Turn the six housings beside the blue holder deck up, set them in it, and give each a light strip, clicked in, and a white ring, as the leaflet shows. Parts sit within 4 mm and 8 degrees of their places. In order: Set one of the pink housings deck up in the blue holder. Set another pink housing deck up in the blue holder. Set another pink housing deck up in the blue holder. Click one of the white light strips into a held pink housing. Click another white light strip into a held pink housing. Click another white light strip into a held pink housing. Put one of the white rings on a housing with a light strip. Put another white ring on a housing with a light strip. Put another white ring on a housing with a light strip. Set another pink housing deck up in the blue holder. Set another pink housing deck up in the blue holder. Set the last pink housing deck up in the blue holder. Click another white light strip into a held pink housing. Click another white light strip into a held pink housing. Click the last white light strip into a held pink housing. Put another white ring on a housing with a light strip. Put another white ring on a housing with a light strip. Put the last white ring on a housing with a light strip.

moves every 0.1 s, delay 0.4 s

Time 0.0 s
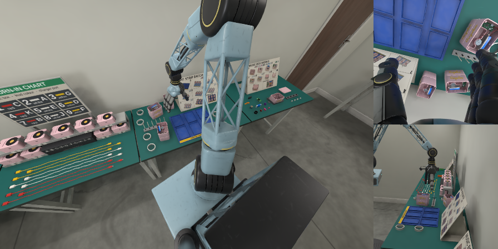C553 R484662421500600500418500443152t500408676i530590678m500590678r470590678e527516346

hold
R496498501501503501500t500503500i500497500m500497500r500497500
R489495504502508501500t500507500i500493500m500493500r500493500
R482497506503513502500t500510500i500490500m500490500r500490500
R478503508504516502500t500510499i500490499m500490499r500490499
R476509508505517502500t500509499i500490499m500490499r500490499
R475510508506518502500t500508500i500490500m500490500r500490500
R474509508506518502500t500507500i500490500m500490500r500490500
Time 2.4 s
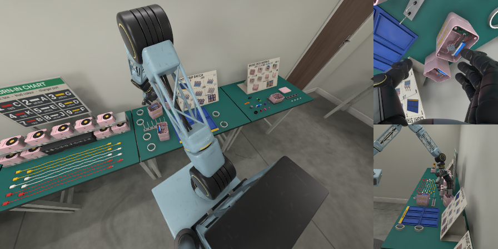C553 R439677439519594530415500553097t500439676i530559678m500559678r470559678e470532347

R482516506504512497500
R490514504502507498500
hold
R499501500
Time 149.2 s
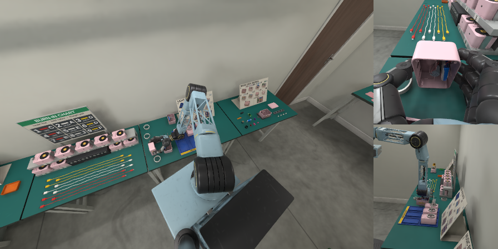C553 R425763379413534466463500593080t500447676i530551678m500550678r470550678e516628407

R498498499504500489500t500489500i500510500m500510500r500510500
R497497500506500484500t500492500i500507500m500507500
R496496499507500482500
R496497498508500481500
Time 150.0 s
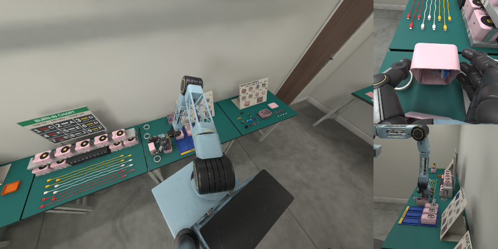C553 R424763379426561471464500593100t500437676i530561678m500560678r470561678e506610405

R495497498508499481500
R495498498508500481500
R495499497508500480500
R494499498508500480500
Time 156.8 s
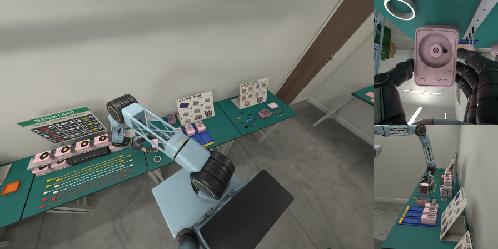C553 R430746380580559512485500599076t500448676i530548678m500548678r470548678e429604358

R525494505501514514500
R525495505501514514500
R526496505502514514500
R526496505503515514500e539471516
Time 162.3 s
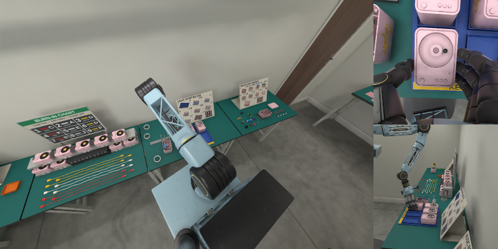C553 R496769389486592536593499537081t500446675i530550678m500550678r470550678e452605382

R485468498e488462479
R473477497498502500500e469472464
R461486496498503500500t500500501e458481454
R452494495498504499500e461484454
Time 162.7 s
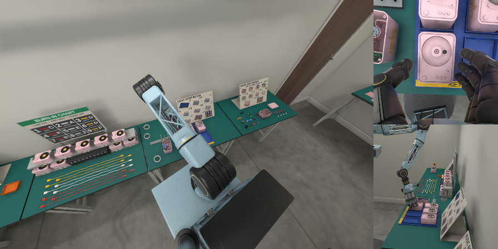C553 R495761388486592536593499537096t500439676i530558678m500558678r470559678e452595379

R450497496498505499500e465486454
R449499495497505499500e467489453
R450500494497504499500e472491456
R458505495498504499500e478498467
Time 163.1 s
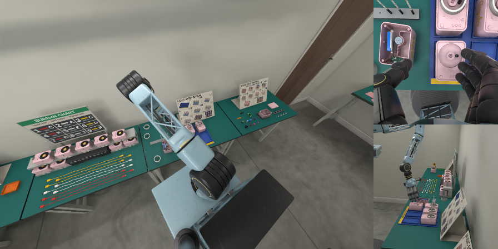C553 R480754387488593534594500533097t500438676i530559678m500559678r470559678e439585363

R471510497e484506479
R485508499e491506490
Re497503496
R500499500500500501500
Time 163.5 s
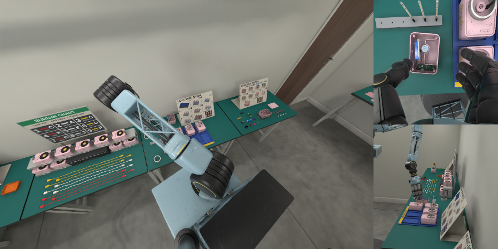C553 R461754385491595531596500526097t500438676i530559678m500559678r470559678e427581347

hold
hold
R499513500e492514498
R499525499t500502500i500499500m500498500r500499500e485531494
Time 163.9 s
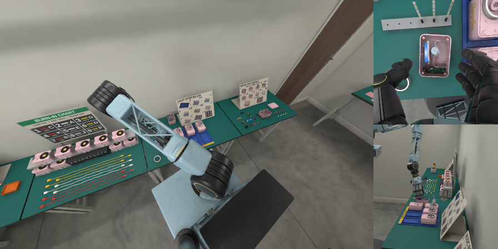C553 R457756385492595531597500525097t500438676i530559678m500559678r470559678e425583344

R499532499500499499500t500505500i500495500m500495500r500495500e479542486
R499531500t500509500i500492500m500492500r500492500e478542481
R500524500t500511500i500490500m500489500r500489500e482535482
R501515500i500495500m500495500r500495500e488524486
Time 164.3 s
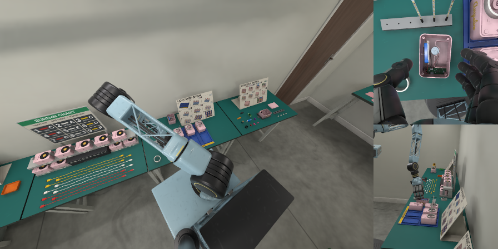C553 R456760385491595531597501525097t500438676i530559678m500559678r470559678e424585344

R501507499t500506500i500495500m500495500r500495500
Rt500499500i500499500m500499500r500499500
R500501500t500509498i500494499m500494499r500494499
Rt500521497i500489499m500488499r500489499
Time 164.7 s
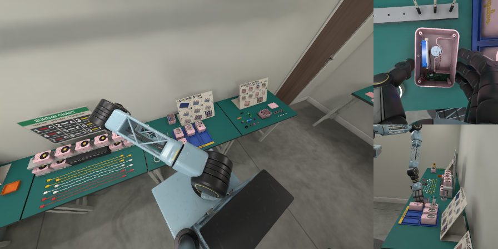C553 R456771385492595531597500526079t500447676i530550678m500550678r470550678e415603337

Rt500530494i500485498m500484498r500485498
Rt500528495
Rt500527495i500485498m500484498r500484498
Rt500525496m500485499r500485499e504497507
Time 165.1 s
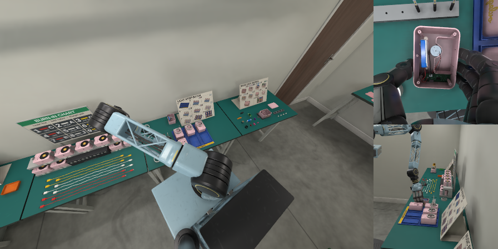C553 R456772385492595531597500526077t500448676i530549678m500548678r470548678e415604336

Rt500524496i500486499r500486499e507495512
Rt500523497i500487499m500486499r500487499e507494512
R500499500t500522497m500487499e507494511
R500493500497495499500t500521497i500488499
R501487499493490498500r500488499
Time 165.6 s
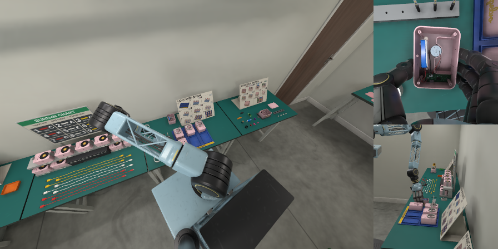C553 R456772385492595531596500526076t500449676i530548678m500548678r470548678e416603338

R502484499490486497500
R502485499489484496500
R501486499489484495500
R501487498490484494500
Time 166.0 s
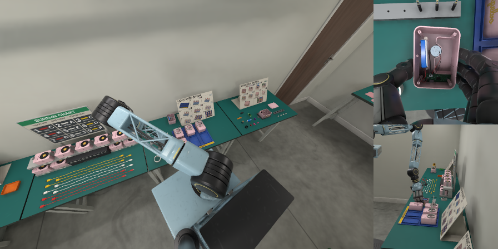C553 R456770384491596527594499533076t500449676i530548678m500548678r470548678e421597344

R501487498491485494500
R501489498492487495500
R500490499492488495500
R500492500493490496500
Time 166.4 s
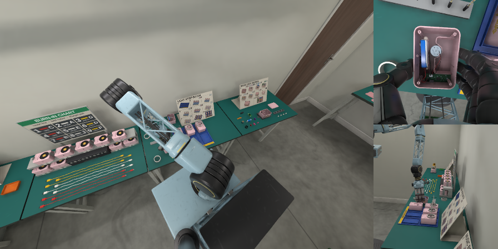C553 R457765383493599513586499551076t500449676i530548678m500548678r470548678e430587354

R501492501495491496500
R501493499496492496500e556494538
R500493498496492496500e556498536
R500493498495491495500e555503534
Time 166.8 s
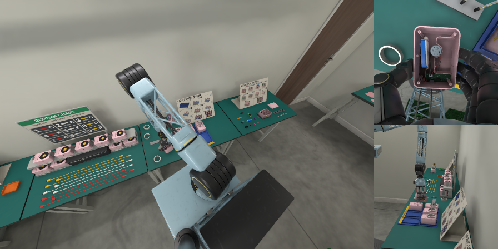C553 R457761382500600501575499566076t500449676i530548678m500548678r470548678e446578367

R500493499494489494500e550508530
R500492498493487493500e539509523
R500492496493485492500e526511516
R499492496494485491500e512510509
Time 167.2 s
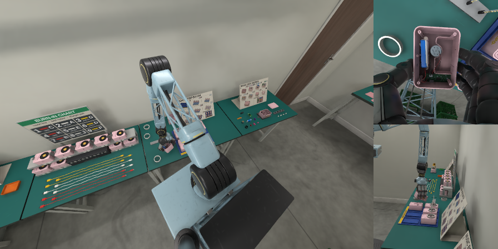C553 R457758381506600496566499575076t500449676i530548678m500548678r470548678e467574381

R499493495494484490500e500510504
R499494496495484490500
R499495496496484489500
R499496496497484489500
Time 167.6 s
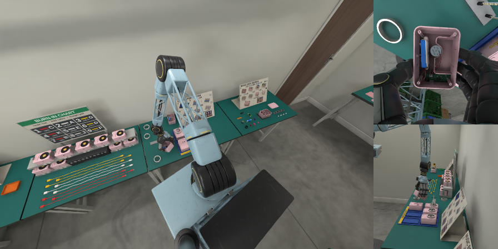C553 R457755380519598490550499587076t500449676i530548678m500548678r470548678e482577390

R500497495497484488500
R500498495498484488500
R499498495499484488500
R499499495499484488500
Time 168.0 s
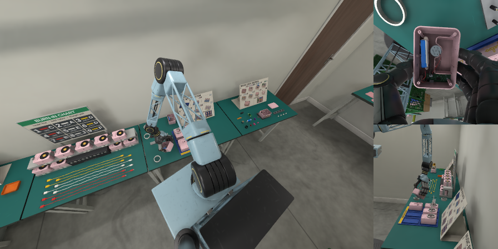C553 R457752379535593490529500596076t500449676i530548678m500548678r470548678e480581391

R500500494500483488500
R500502494501483488500
R500502494502484489500
R500503494502484489500
